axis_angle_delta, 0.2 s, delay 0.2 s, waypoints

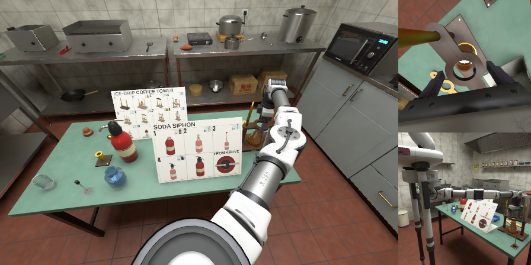R 811 -421 919, 0 -2 -100, -93 37 0, 98. Base. Head -7 46. Camera 250 -10 1475, 69 -8 -72, -12 -99 0

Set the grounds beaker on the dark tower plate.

position: 0.0 0.0 1.4; rotation: 0.57 -0.40 -0.72 0.7; gripper: 9.8
base: 0.0 0.0 0.0
head: -0.1 0.0
